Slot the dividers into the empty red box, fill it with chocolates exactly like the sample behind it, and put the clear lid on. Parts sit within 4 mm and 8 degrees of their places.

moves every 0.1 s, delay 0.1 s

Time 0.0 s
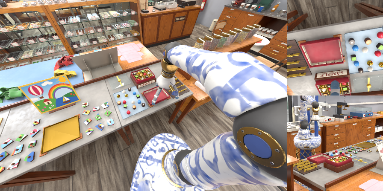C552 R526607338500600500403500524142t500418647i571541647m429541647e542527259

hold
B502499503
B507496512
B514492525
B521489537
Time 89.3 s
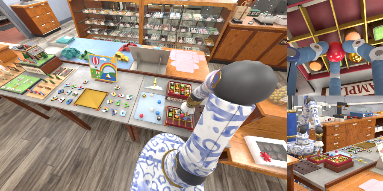C552 R573665332499600500448499585025t500480646i519511646m483510646e551535289

R503510499
hold
Ri496498498
R500500500
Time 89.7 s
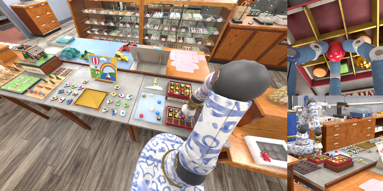C552 R575668331499600500448500585025t500480646i519510647m483510646e553537292

Rt500503499i497499499m503498499
R501501500t500501500i499500500m501499500
R501502501t500499500i501500500m499500500
R501501501t500499500i501500500m499501500
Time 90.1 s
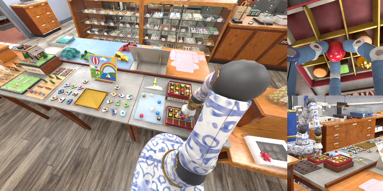C552 R575669331499600500448500585027t500479647i520511647m482510646e553537292

Rt500498500i502501500m498501500
R500497499t500497500i502501500m498501500
R499494500t500494500i505503500m495503500
R494487502t500494500i504503500m495503500
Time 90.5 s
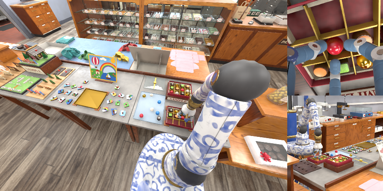C552 R575668331499600500448500585032t500476647i522512647m480512646e553537292

R487481504
R473483508500501500500
R460490513500503500500
R453496516500504500500
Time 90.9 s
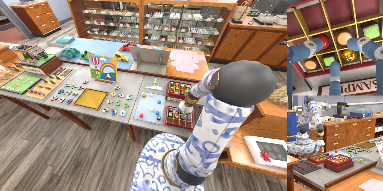C552 R566661334500600500449500586041t500471647i525514647m476514647e549534287

R451499517500505500500
R450500517500505500500
R450500516500505501500
R450500516500505501500
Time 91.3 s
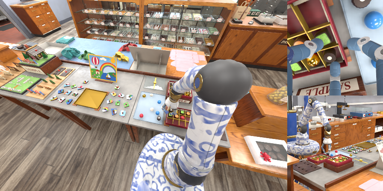C552 R544661341501600499455501590042t500471647i525514647m475514647e540535289

R451500516500505501500e477507508
R454502516501504501500
R460506514501503501500
R471512510500502501500
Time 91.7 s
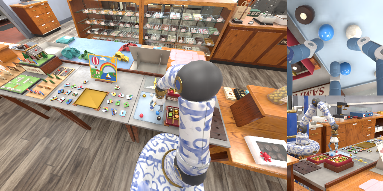C552 R523662348500600499462501592042t500471647i525514647m475514647e531538293

R482516506500501500500
R492511502
R498503500
hold
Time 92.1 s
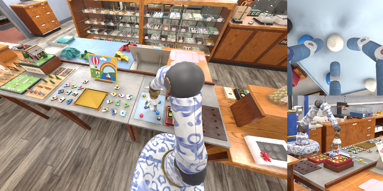C552 R516667350500600499463501593042t500471647i525514647m475514647e525542298

hold
R500510501t500503500i497499500m502499500
R500519501t500505500i495498500m504498500
R500516501t500505500i495497500
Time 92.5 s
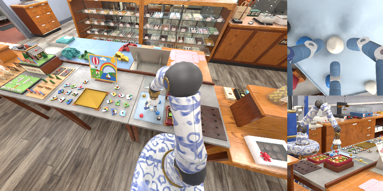C552 R516670351500600499463501593039t500473647i524514647m476514647e525543299

R501507500t500505500i495497500m504498500
R501502499t500505500i495497500m504497500
Rm504497500
Rt500502499i496498498m503498499
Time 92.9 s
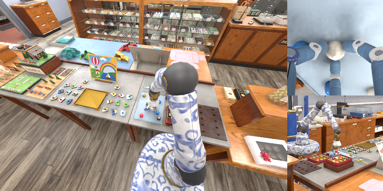C552 R516673350500600499463501593027t500479647i519511647m481511647e524545302

R500500500t500505497i493496496m506497497
hold
R500498500t500505498m506497497
R501488500
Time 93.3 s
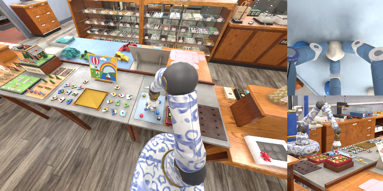C552 R516673350500600499463501593025t500480646i517510646m481510646e524545302

R504478499
R516474494
R531476490
R541485487
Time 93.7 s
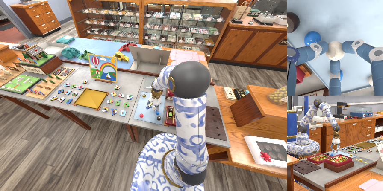C552 R522664349500600500463500593025t500480646i517510646m482510646e528541296

R547495485
R549499484
R550500484
R549500483
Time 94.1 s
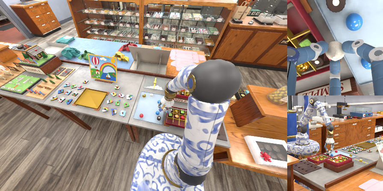C552 R542661342500600500463500593025t500480646i517510646m482510646e537536290

R549500484500500500500
R549500485
R549500484
R547500485
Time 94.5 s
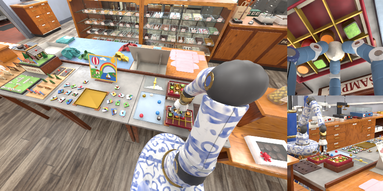C552 R564661335499600500463499593025t500480646i517510646m482510646e546534288

R545501486
R538505488i495496498
R530510490
R518515494
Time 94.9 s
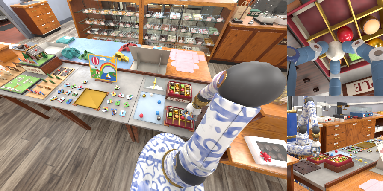C552 R583663330499600500463499593025t500480646i518510646m482510646e554535288

R508516498e505508515
R502510499
hold
hold
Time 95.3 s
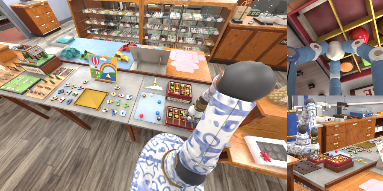C552 R586669328499600500463500593025t500480646i518510646m482510646e557538292

hold
R500501501t500503499i496497498m504498498
R500502500t500501500i499499500m501499500
Rt500499500i501500500m499500500
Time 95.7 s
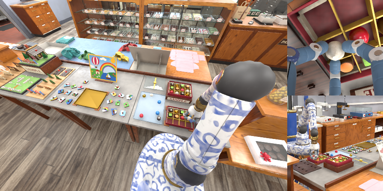C552 R586669328499600500463500593026t500479646i518510646m482511646e557538293

R500499500t500499500i501501500m499501500
R500497500t500498500i502501500m498501500
R499495500
R491491502500500501500t500498500i502501500
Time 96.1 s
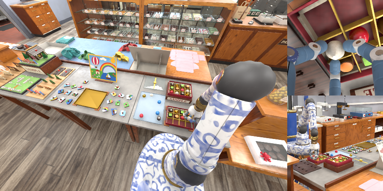C552 R586668328500600500463500593030t500478646i520511647m480512646e557538292

R481488505500500503500
R468491508501499508500i501501500
R458497510501498514500t500499500m499501500
R455500511502497517500
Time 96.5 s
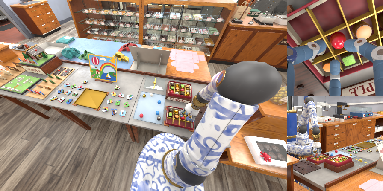C552 R575664331491600501462496593032t500476646i521512647m479512646e555536289

R455500511502497517500
R459501510502498514500
R465503509502499510500
R476507506
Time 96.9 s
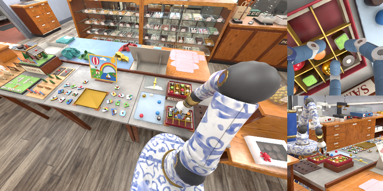C552 R556665336470595502461485591034t500475647i521512647m478513646e557537291

R486510503
R493507502
hold
R500500500
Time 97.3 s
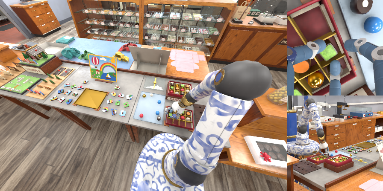C552 R550668337468595503461484591034t500475647i521512647m478513646e557539294

hold
Rt500503500i497499500m502499500
R500501500t500505500i495498500m504498500
R500503500t500505500i495497500
Rt500505500i496497500m504498500
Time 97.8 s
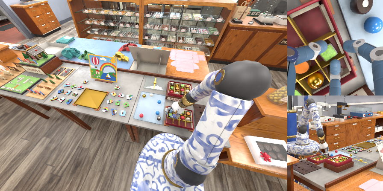C552 R550668337468595503461484591028t500479647i518511647m481511646e557539294

Ri497498500m504497500
Rt500502499i497498498m502498499
Rt500503498i495497497m504497498
hold
R500501500500501500500
R501501500500508500500
R501501499500513500500
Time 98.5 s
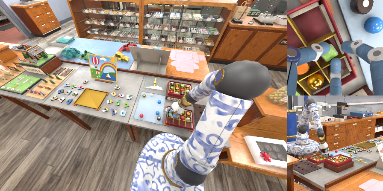C552 R550668337468595503462484591022t500482645i517510647m483511646e557539294

R501501499500510500500
hold
hold
hold
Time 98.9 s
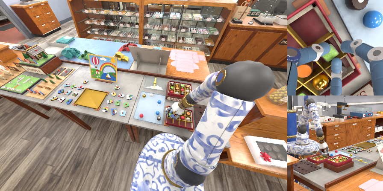C552 R550668337468595507474484595021t500483645i517509646m484512646e557538293

R502501500t500499501i497500499m500497499
Rt500496501i500501500m498498500
Rt500494501i503503500m496499500
Rt500494502m496499501
Rt500494502m496500501
Rt500496501m496499501
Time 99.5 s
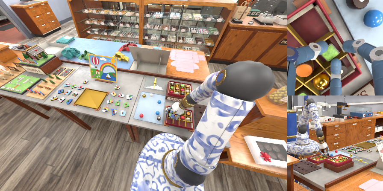C552 R550669337468595507474484595028t500478646i519511647m482512646e557538293

R500500500
R500499500t500496501
R500497500
R500494500
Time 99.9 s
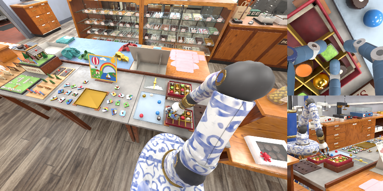C552 R550668337468595507474484595031t500476646i520512647m479511647e557538293

R500490500t500499501m501501500
R500487500t500502500
R500491500
Rt500502499
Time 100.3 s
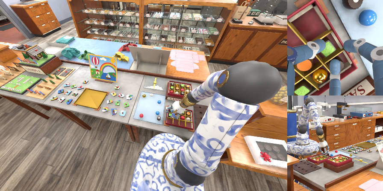C552 R550664337468595508474484595032t500475647i520512647m480512647e556536290

hold
hold
hold
hold
